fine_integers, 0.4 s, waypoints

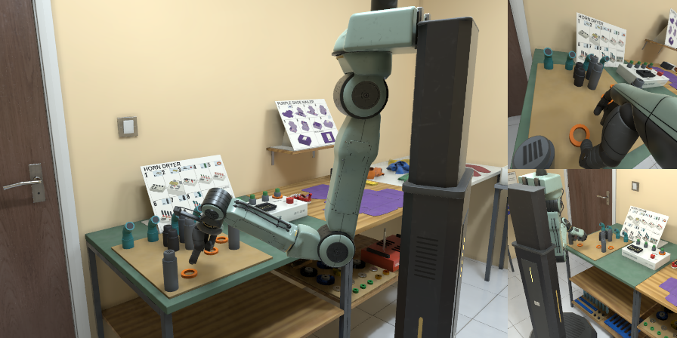R 542 143 71, 28 17 -95, 53 -85 0, 37, tips 20 18 137, 20 95 139, 8 52 90, -13 49 80. Base. Camera -232 968 584, 54 -82 -21, -84 -55 -2
54228,14252,7079,-28969,-8360,-4837,3654,2028,1787,13712,1998,9490,13860,797,5211,8977,-1339,4852,7971,0,0,0

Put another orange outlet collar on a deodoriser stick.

55768,15144,1499,-28937,-8359,-4853,3644,2025,1794,13713,1975,9483,13861,800,5217,8907,-1337,4851,7981,0,0,-1
